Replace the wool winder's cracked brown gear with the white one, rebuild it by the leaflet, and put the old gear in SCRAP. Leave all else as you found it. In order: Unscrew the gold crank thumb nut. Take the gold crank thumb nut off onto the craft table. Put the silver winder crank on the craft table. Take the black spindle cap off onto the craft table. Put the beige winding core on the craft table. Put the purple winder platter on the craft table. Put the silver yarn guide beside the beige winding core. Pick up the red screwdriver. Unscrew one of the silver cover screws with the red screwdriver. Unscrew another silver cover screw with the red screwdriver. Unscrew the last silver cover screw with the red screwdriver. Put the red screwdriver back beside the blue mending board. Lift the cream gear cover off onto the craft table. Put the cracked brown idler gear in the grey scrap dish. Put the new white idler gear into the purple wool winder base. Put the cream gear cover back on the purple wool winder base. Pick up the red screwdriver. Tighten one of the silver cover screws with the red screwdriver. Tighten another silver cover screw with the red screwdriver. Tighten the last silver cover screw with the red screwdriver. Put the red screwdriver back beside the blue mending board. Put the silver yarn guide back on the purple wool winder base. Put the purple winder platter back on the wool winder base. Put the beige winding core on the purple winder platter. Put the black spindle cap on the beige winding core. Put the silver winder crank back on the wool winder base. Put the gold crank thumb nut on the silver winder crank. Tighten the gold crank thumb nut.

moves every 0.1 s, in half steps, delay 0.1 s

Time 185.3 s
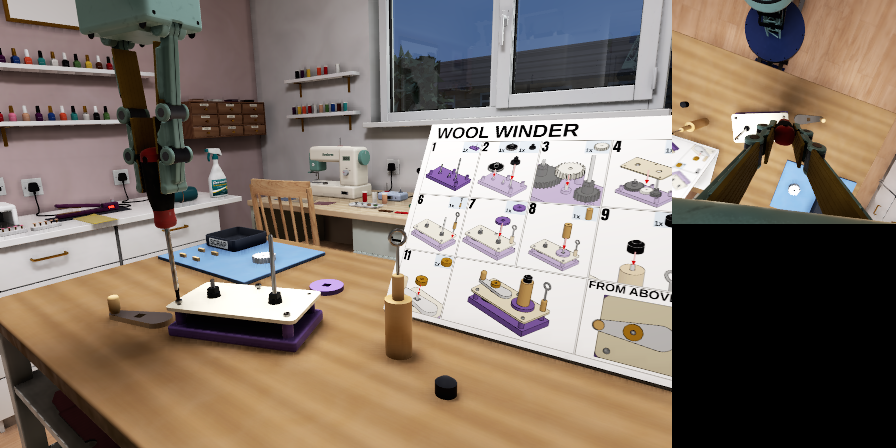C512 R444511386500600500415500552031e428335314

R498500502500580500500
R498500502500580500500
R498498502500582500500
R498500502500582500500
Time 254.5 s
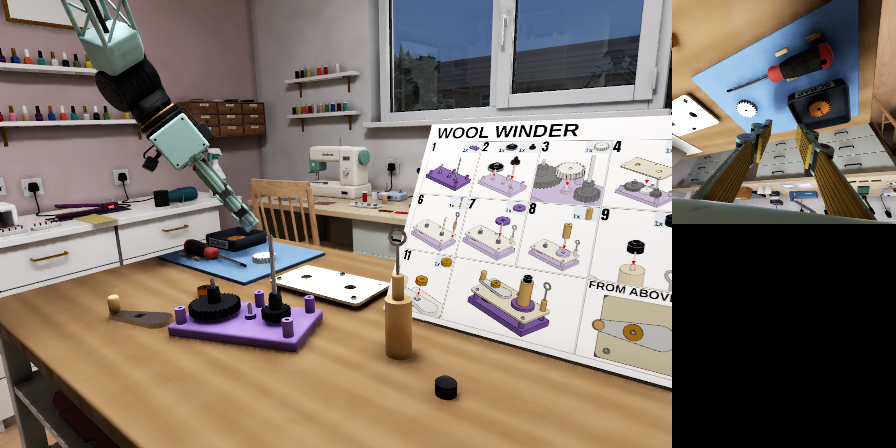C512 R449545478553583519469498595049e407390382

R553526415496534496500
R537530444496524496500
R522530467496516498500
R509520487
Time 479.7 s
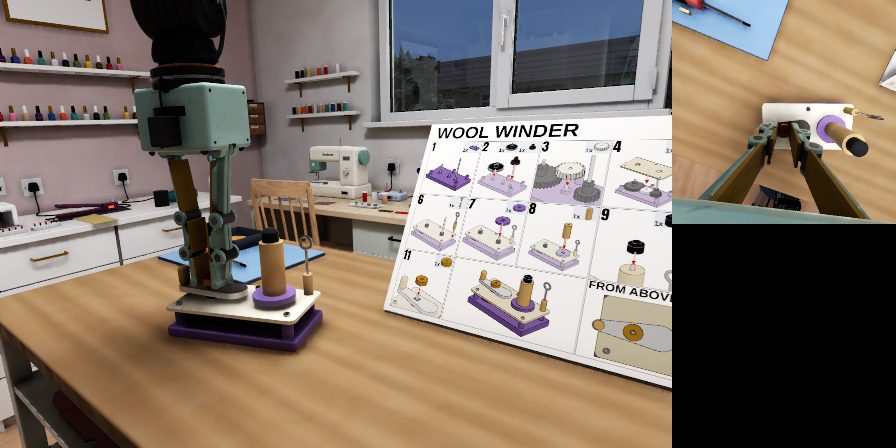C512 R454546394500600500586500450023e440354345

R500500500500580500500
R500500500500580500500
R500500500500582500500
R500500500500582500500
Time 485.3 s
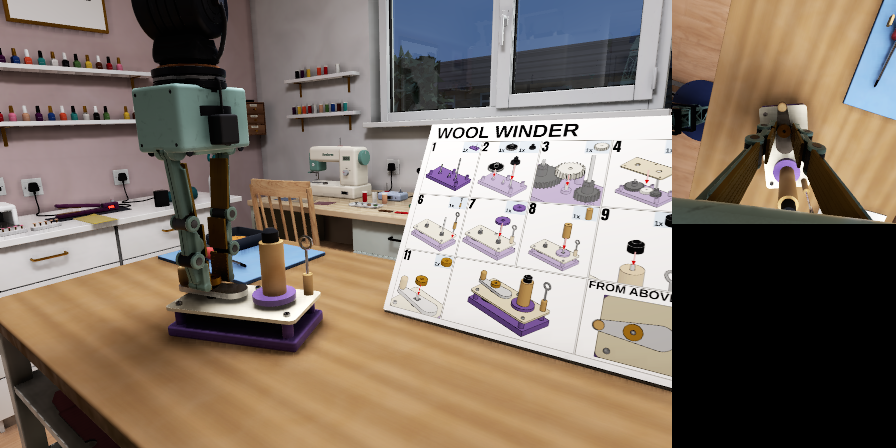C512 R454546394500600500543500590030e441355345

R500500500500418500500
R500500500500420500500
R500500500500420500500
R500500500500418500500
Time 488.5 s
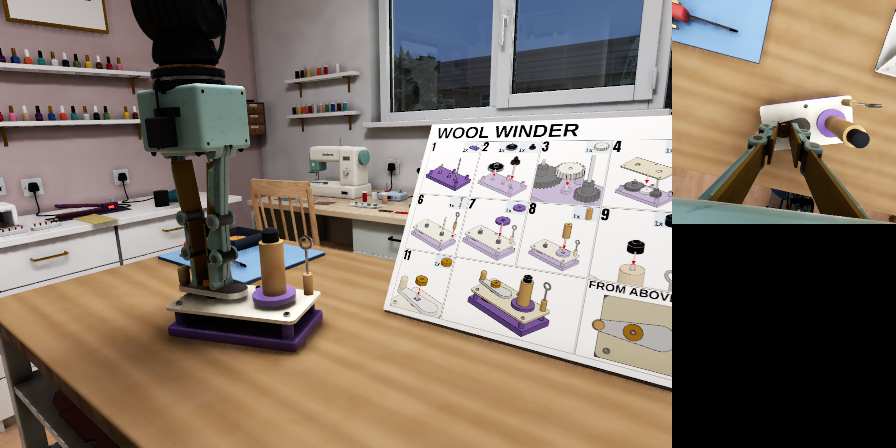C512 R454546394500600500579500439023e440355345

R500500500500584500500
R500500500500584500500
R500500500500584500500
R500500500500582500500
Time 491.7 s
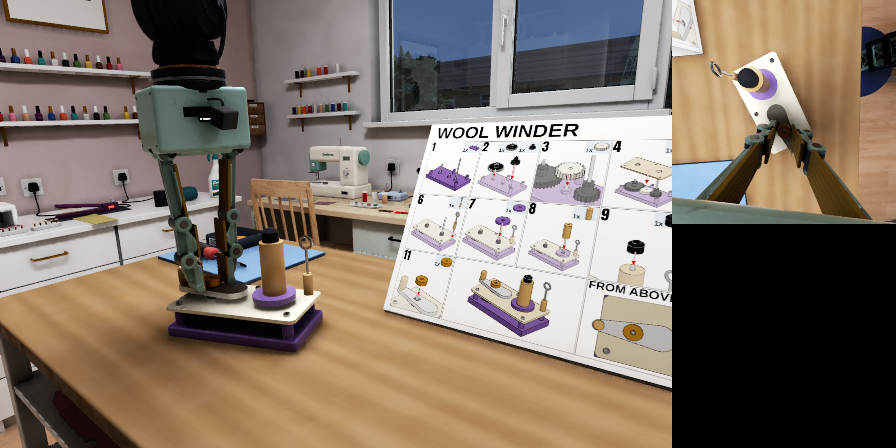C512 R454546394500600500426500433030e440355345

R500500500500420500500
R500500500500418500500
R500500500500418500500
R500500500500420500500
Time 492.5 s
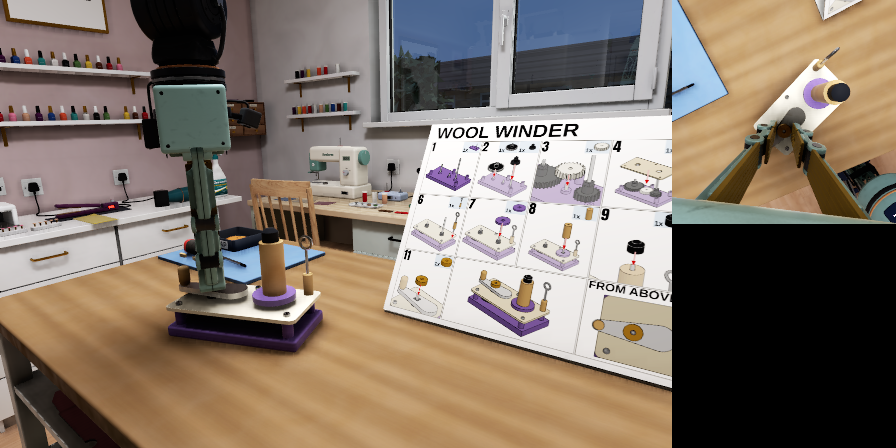C512 R454546394500600500537500407030e441355345

R500500500500420500500
R500500500500418500500
R500500500500418500500
R500500500500418500500
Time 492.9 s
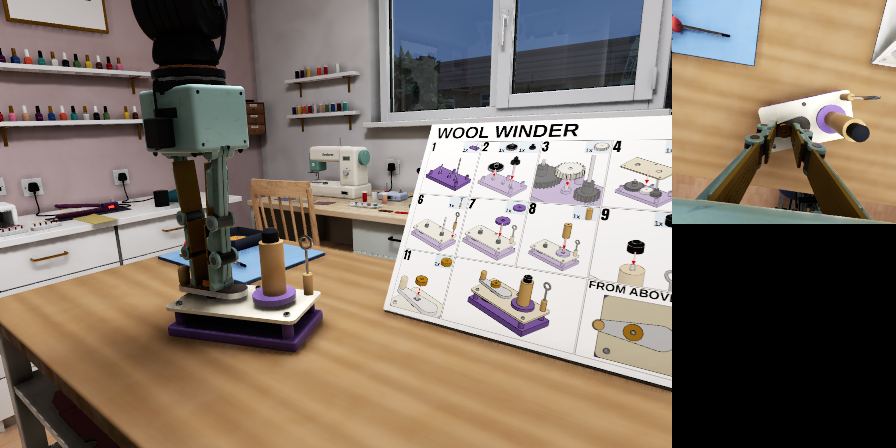C512 R454546394500600500583500444030e441355345

R500500500500420500500
R500500500500420500500
R500500500500420500500
R500500500500418498500
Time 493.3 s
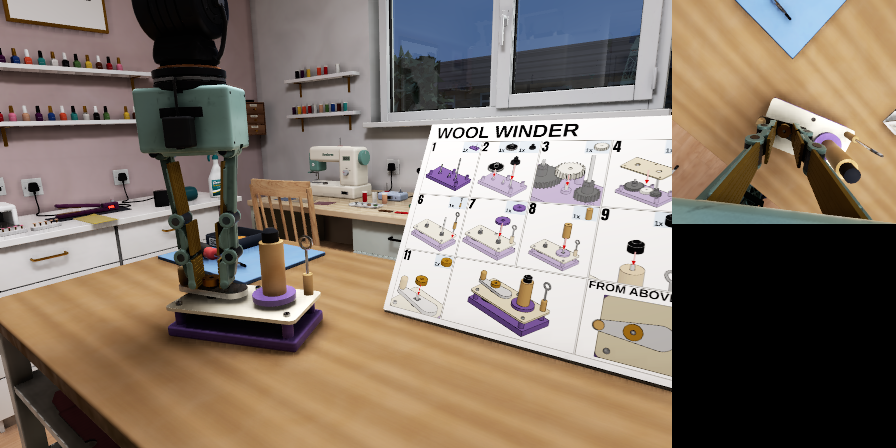C512 R454546394500600500600500501030e441355345

R500500500500418498500
R500500500500418500500
R500500500500420500500
R500500500500420500500
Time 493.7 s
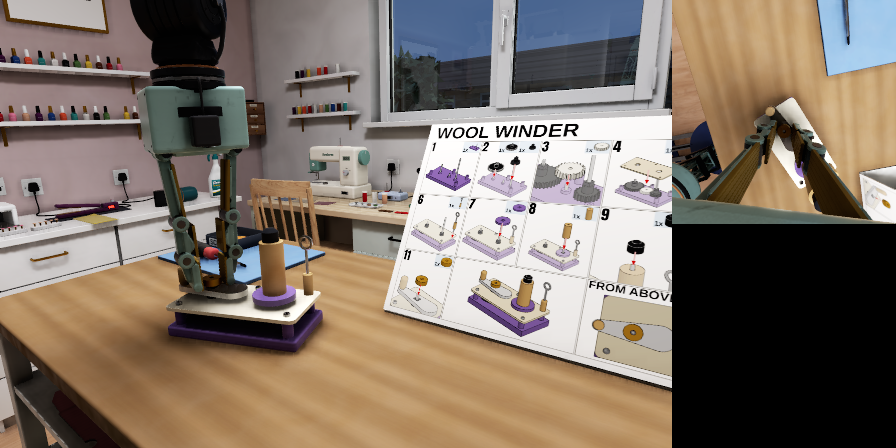C512 R454546394500600500581500558030e441355345

R500500500500418500500
R502500500500418500500
R500500500500420500500
R498500500500420500500
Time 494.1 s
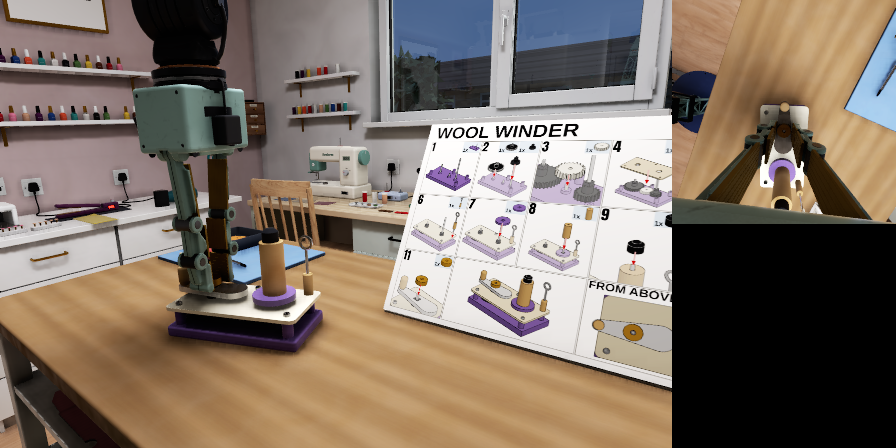C512 R454546394500600500534500594030e441355345

R500500500500420500500
R500500500500418500500
R500500500500418500500
R500500500500418500500
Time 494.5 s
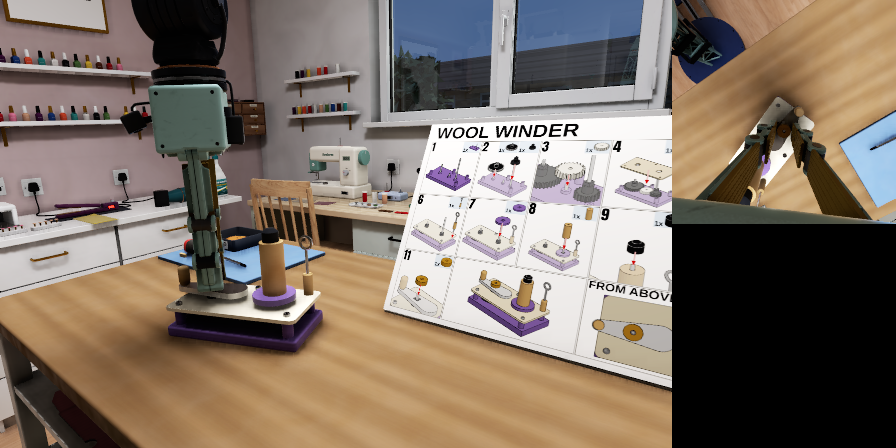C512 R454546394500600500475500597030e441355345

R500500500500438500500
R500500500500470500500
R500500500500492500470
hold
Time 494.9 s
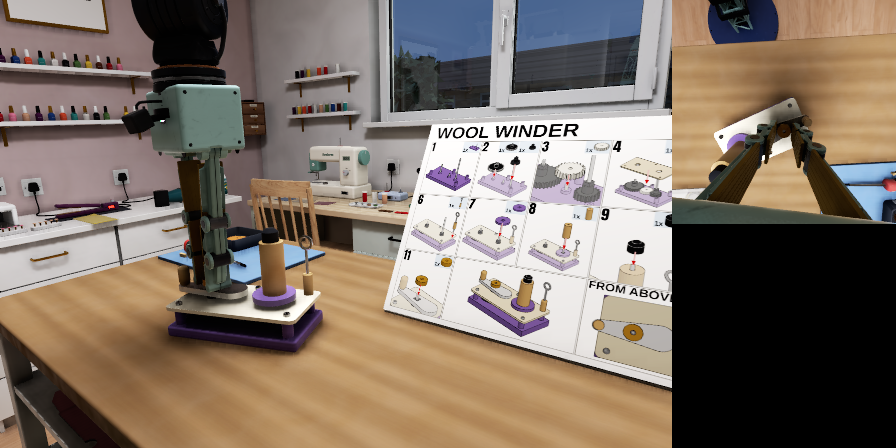C512 R454546394500600500436500577030e441355345

hold
hold
hold
hold
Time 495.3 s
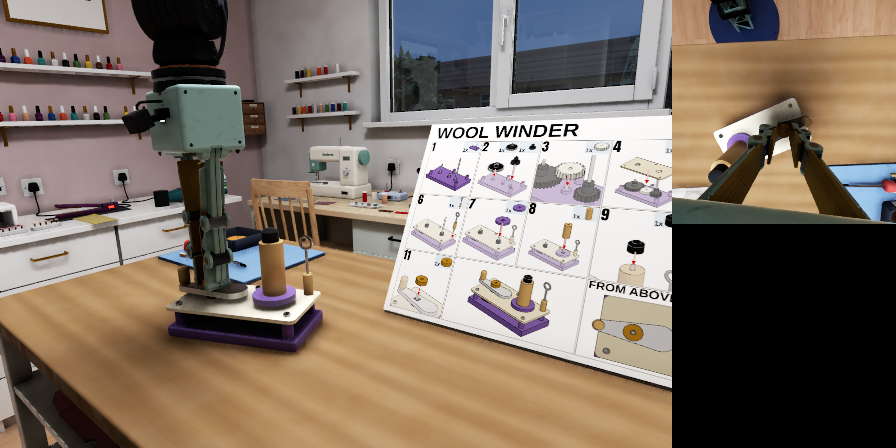C512 R454546394500600500436500577023e441355345

R500500500500518500500
R500500500500552500500
R500500500500574500500
R500500500500582500500
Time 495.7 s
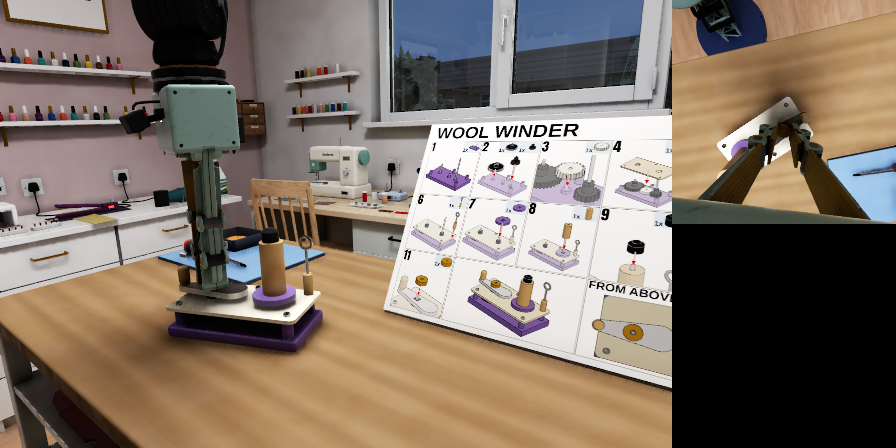C512 R454546394500600500456500590023e441355345

R500500500500582500500
R500500500500582500500
R500500500500580500500
R500500500500580500500
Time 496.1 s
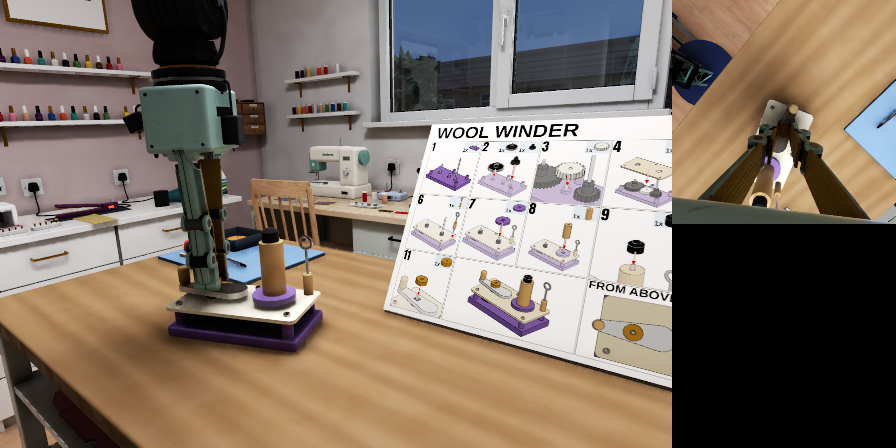C512 R454546394500600500515500599023e441355345

R500500500500582500500
R500500500500582500500
R500500500500582500500
R500500500500582500500
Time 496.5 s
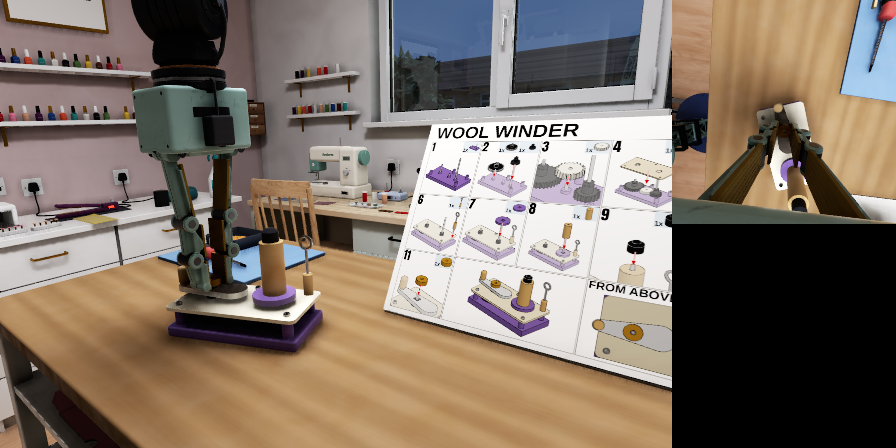C512 R454546394500600500569500573023e441355345

R500500500500582500500
R500500500500580500500
R500500500500580500500
R500500500500582500500
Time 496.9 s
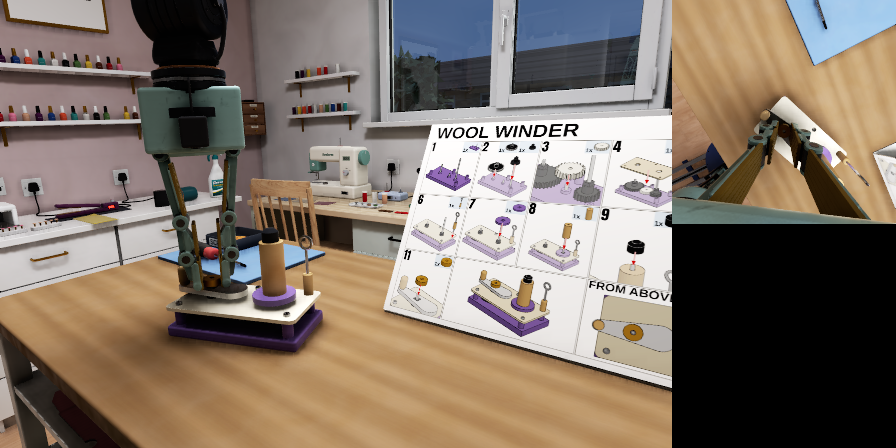C512 R454546394500600500598500521023e441355345

R500500500500582500500
R500500500500582500500
R500500500500582500500
R500500500500582500500
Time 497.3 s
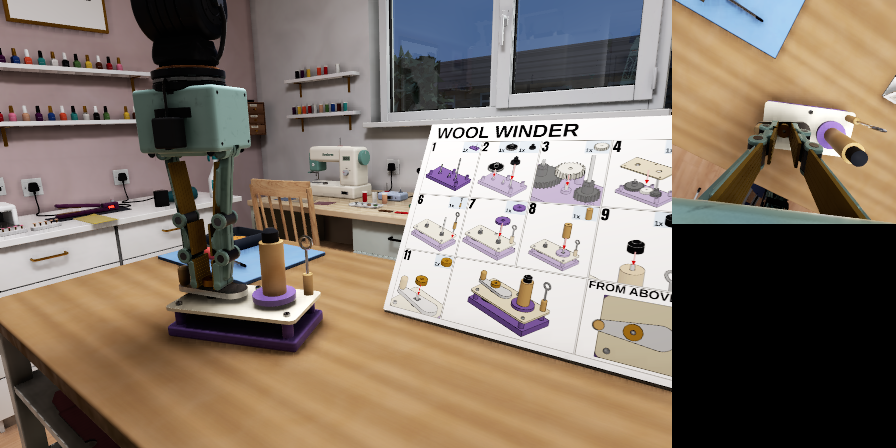C512 R454546394500600500592500461023e441355345

R500500500500580500500
R500500500500580500500
R500500500500582500500
R500500500500582500500
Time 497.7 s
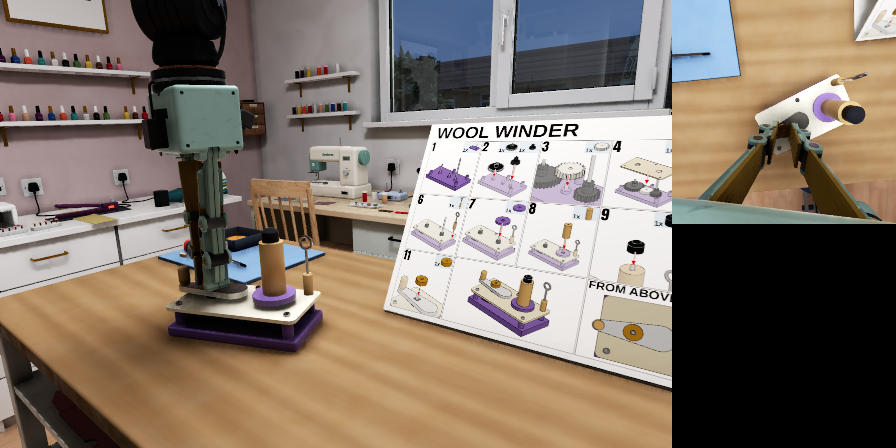C512 R454546394500600500554500416023e441355345

R500500500500582500500
R500500500500582500500
R500500500500582500500
R500500500500580500500
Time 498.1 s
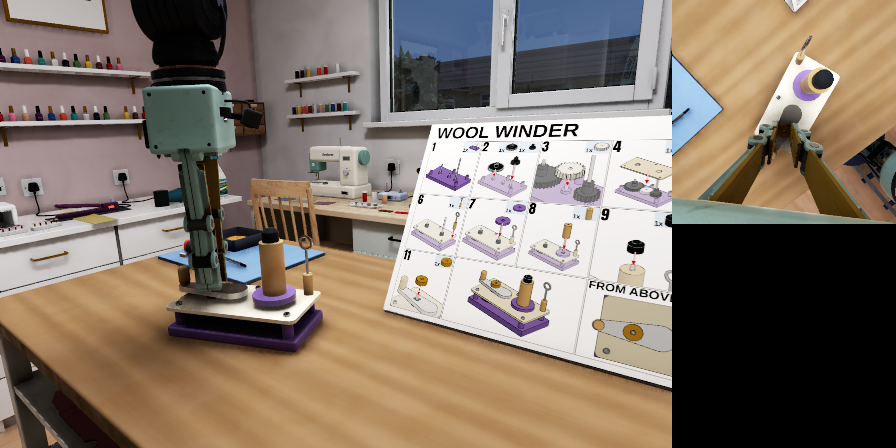C512 R454546394500600500496500400023e441355345

R500500500500580500500
R500500500500582500500
R500500500500582500500
R500500500500582500500
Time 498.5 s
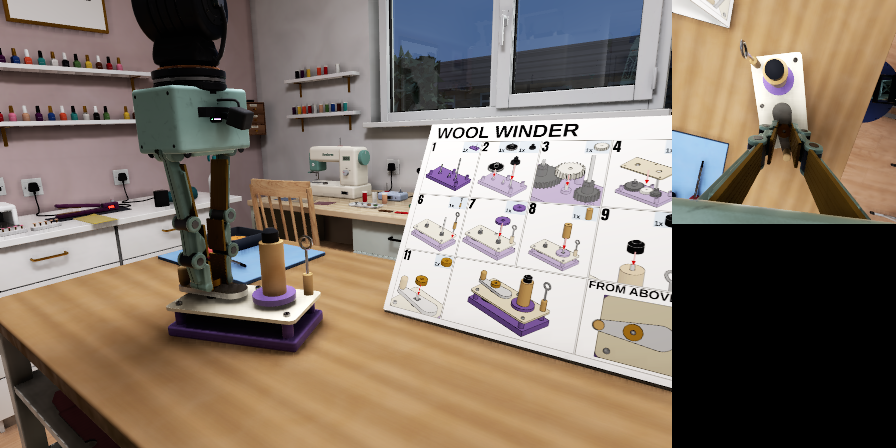C512 R454546394500600500440500420023e441355345

R500500500500582500500
R500500500500582500500
R500500500500580500500
R500500500502582500500
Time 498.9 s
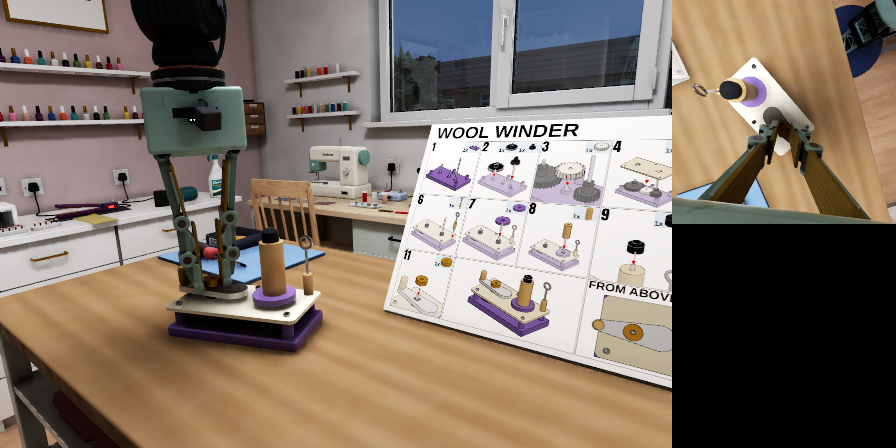C512 R454546394500600500405500469023e440355345

R500500500500574500500
R500500500500544500500
hold
R500500500500502500500
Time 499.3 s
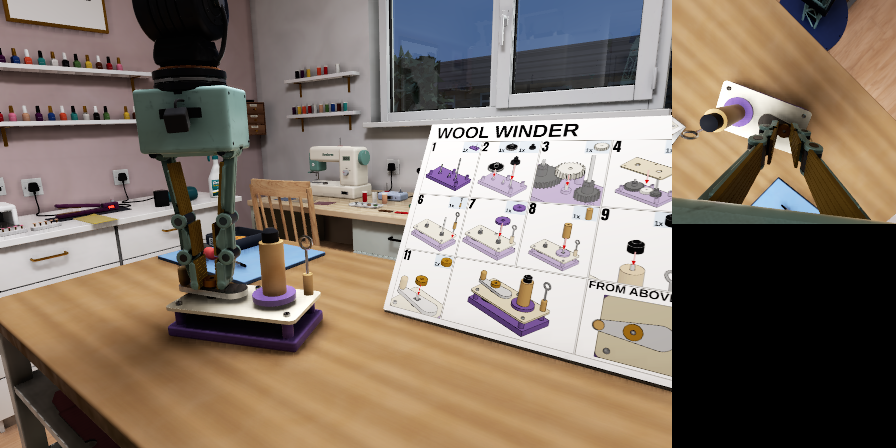C512 R454546394500600500401500510023e441355345

hold
hold
R500500500500498500510
R500500500500500500507
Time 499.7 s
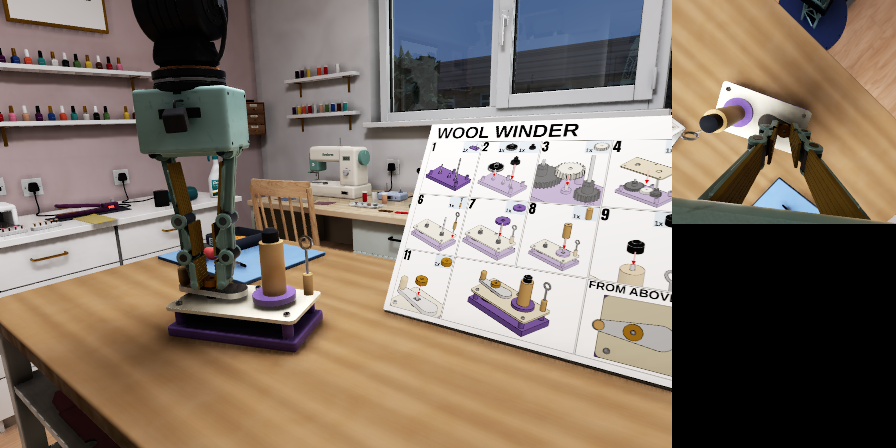C512 R454546394500600500401500511023e441355345

hold
hold
hold
hold
R500500500500492500500
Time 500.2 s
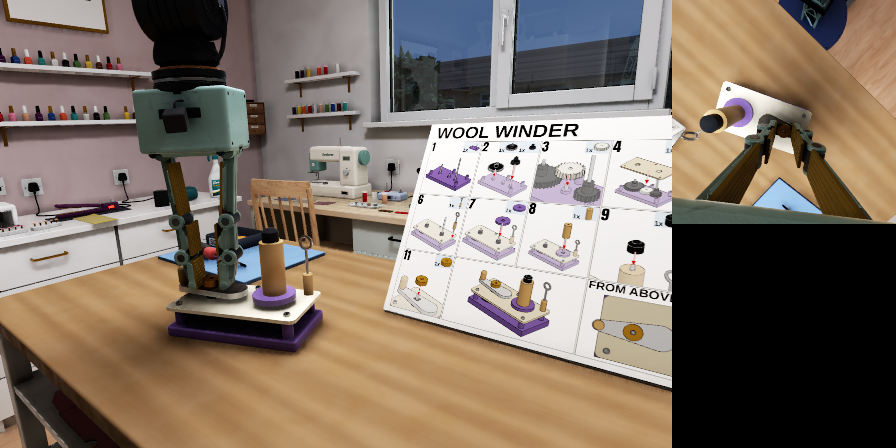C512 R454546394500600500401500511030e441355345

R500500500500462500500
R500500500500434500500
R500500500500420500500
R500500500500418500500
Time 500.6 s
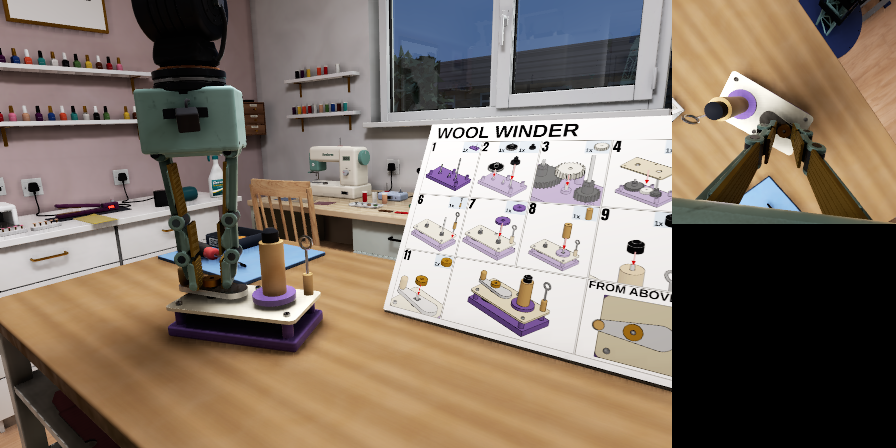C512 R454546394500600500401500486030e441355345

R500500500500418500500
R500500500500418500500
R500500500500418500500
R500500500500420500500
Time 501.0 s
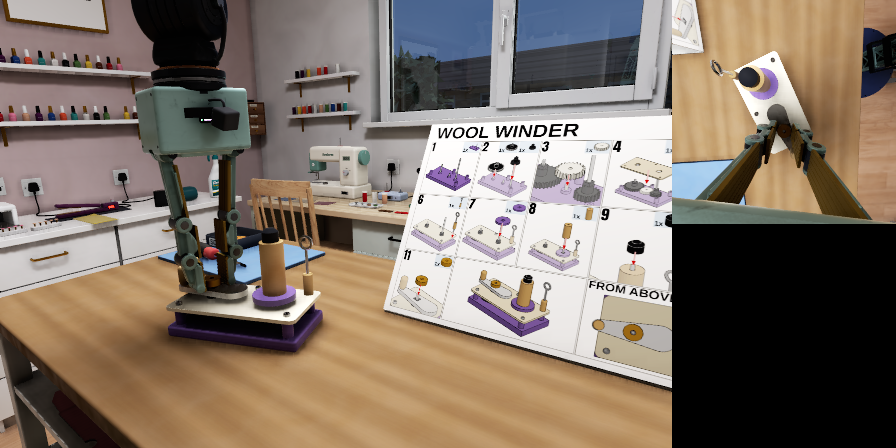C512 R454546394500600500427500431030e441355345

R500500500500420500500
R500500500500418500500
R500500500500418500500
R500500500500420500500
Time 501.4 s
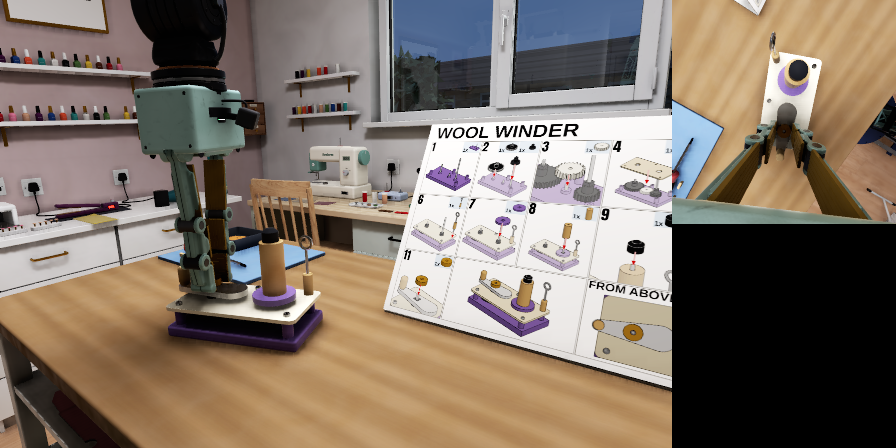C512 R454546394500600500479500402030e441355345

R500500500500420500500
R500500500500420500500
R500500500500418500500
R500500500500418500500
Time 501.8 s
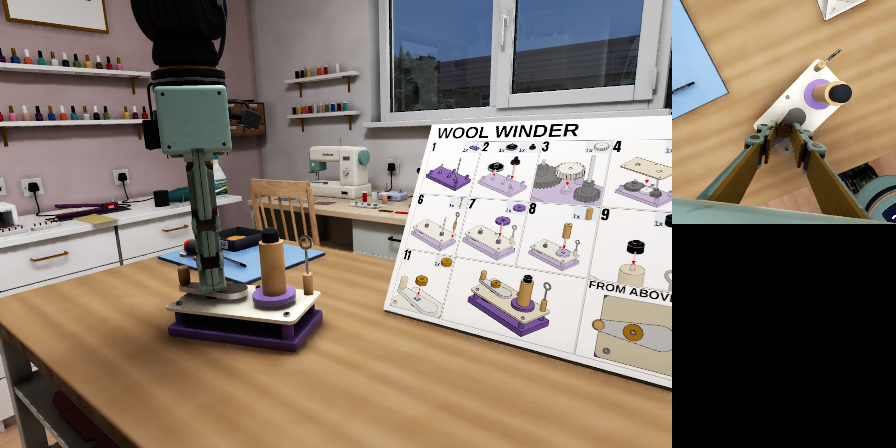C512 R454546394500600500538500408030e441355345

R500500500500420500500
R500500500500420500500
R500500500500418500500
R500500500500418500500
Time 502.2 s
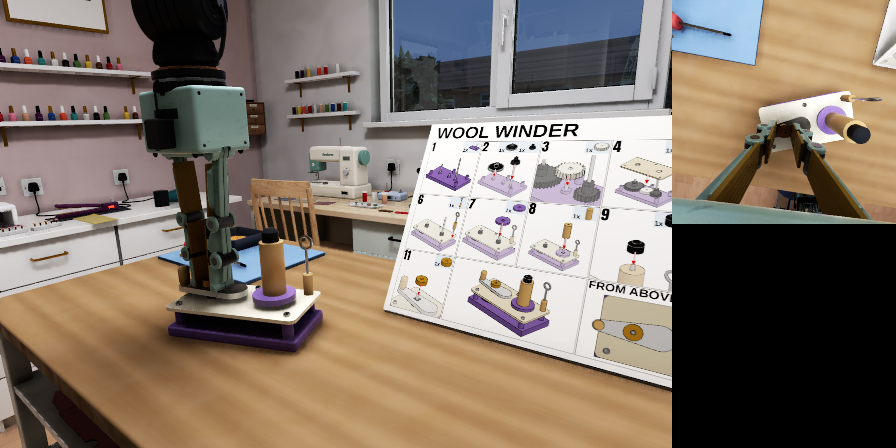C512 R454546394500600500584500446030e441355345

R500500500500432500500
R500500500500462500500
R500500500500490500470
hold
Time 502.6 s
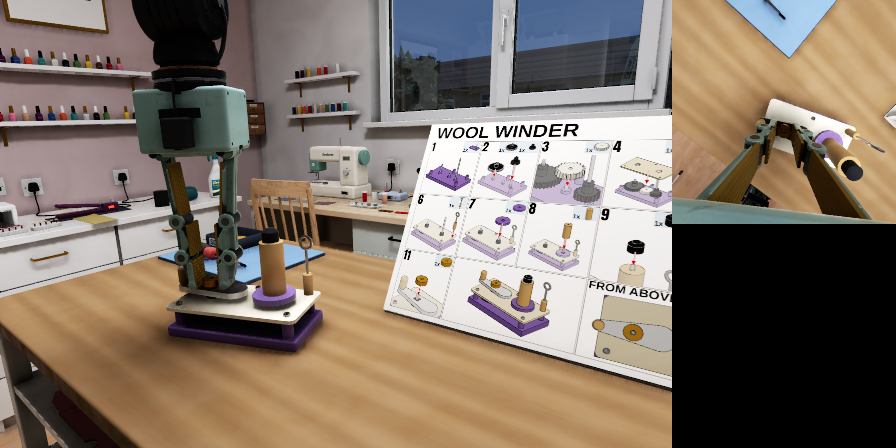C512 R454546394500600500599500490030e441355345

hold
hold
hold
hold
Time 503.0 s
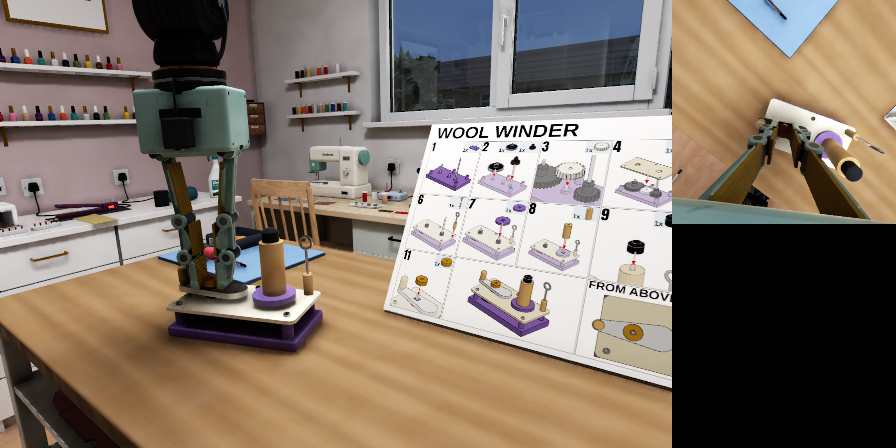C512 R454546394500600500599500489023e441355345

R500500500500512500500
R500500500500544500500
R500500500500572500500
R500500500500584500500
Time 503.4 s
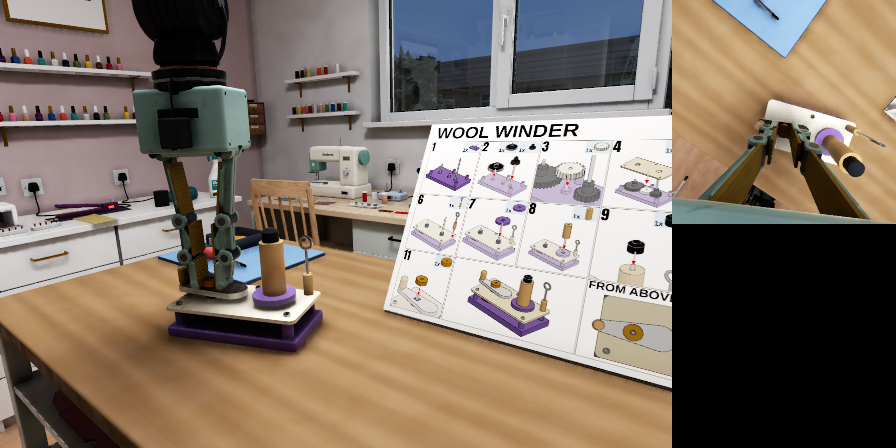C512 R454546394500600500597500476023e441355345

R500500500498584500500
R500500500498584500500
R500500500500584500500
R500500500500584500500
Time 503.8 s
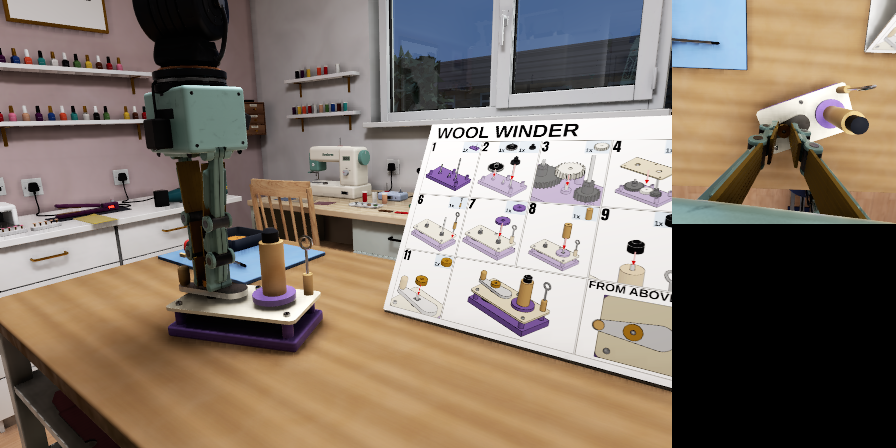C512 R454546394500600500565500424023e441355345

R500500500500584500500
R500500500500584500500
R500500500500584500500
R500500500500584500500
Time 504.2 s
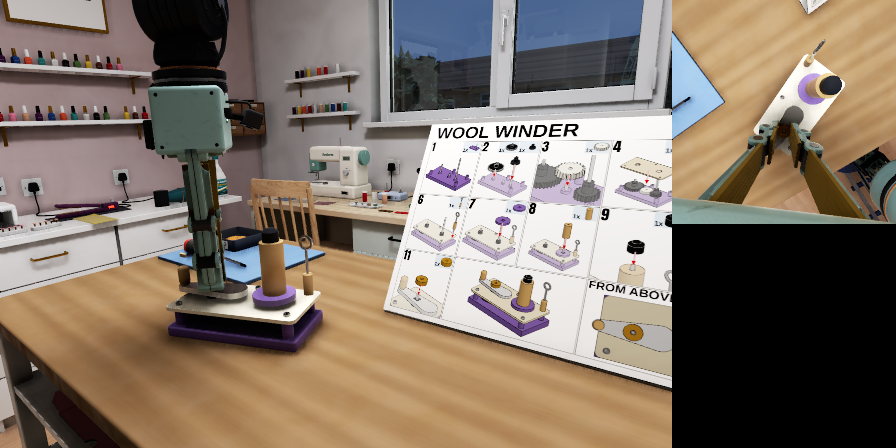C512 R454546394500600500508500400023e441355345

R500500500500584500500
R500500500500582500500
R500500500500584500500
R500500500500584500500
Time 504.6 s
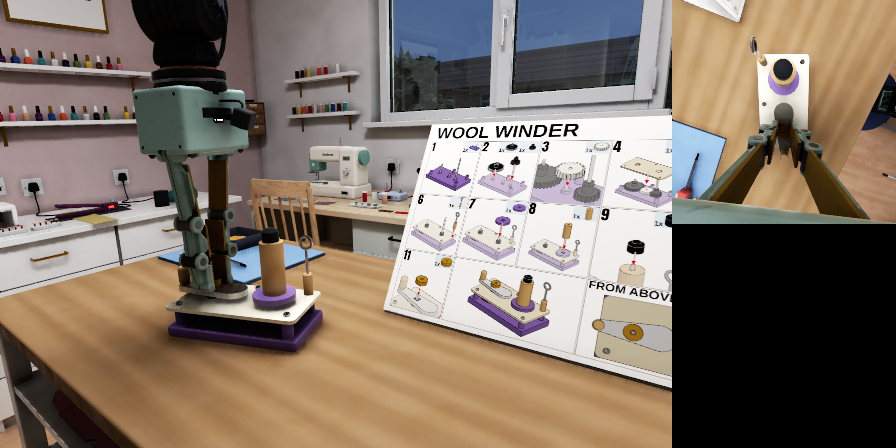C512 R454546394500600500448500414023e441355345

R500500500500584500500
R500500500502584500500
R500500500500584500500
R500500502500570500500
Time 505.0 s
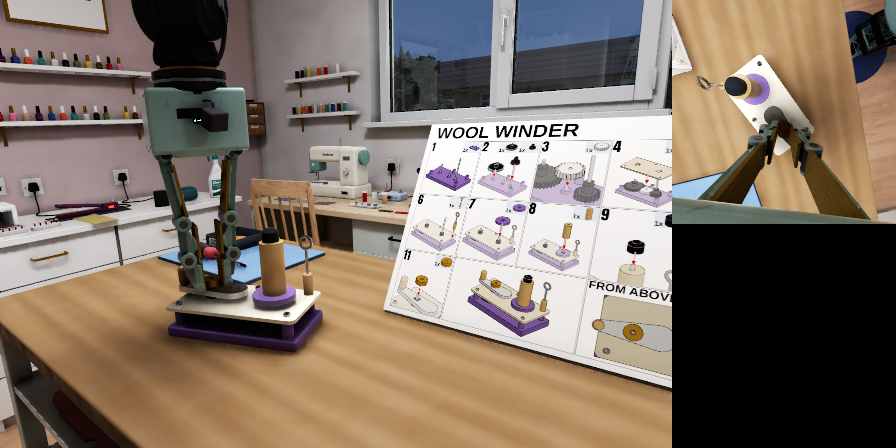C512 R454546393500600500408500460023e441355345

R500500502500538500500
R500498502
hold
hold
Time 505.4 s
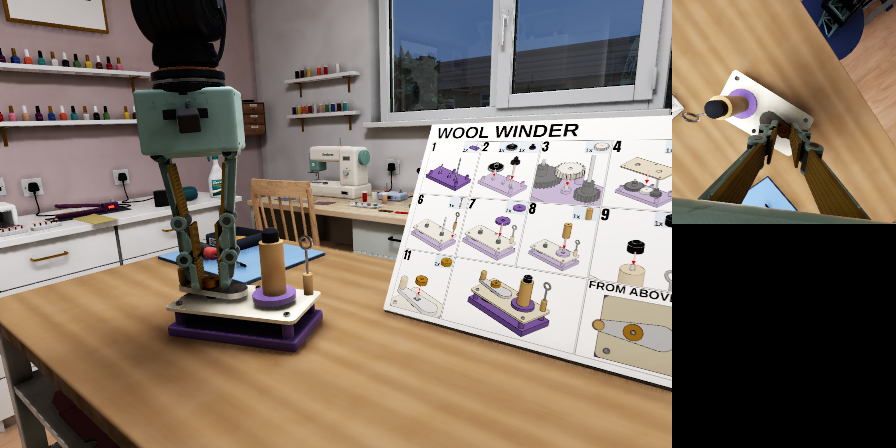C512 R454547394501600499400501491024e440355346

R500498500500500500510
R500498500500500500509
hold
hold
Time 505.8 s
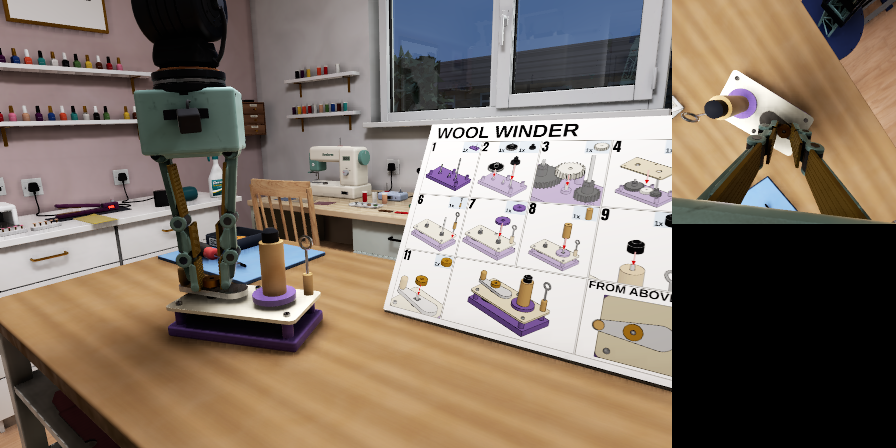C512 R454547394500600500400500490032e441355346

hold
hold
R500478496
R497452490
R495416480
